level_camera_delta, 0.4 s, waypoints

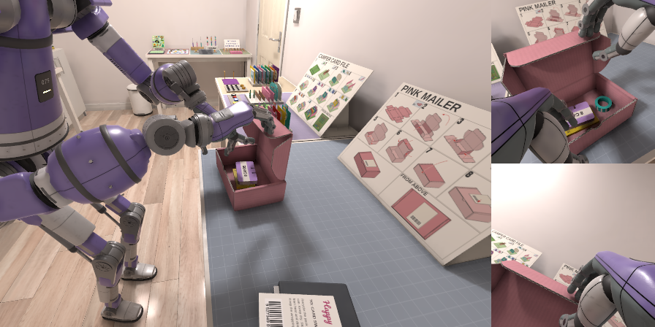R 35 243 491, 62 66 42, 64 -74 21, 31, tips 15 23 124, 21 70 125, 5 68 125, -13 71 121. L -77 340 563, -5 93 -36, -99 -10 -12, 47, tips 15 -17 124, 21 -78 126, 4 -80 125, -13 -81 122. Base. Camera 1214, 2 56 83, 100 -3 0

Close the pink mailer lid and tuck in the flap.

R506468490492500531504t500500500i500502500m499503500r500502500 L487468575493511474501t500502500i500500500m500502500r500502499 B499500500
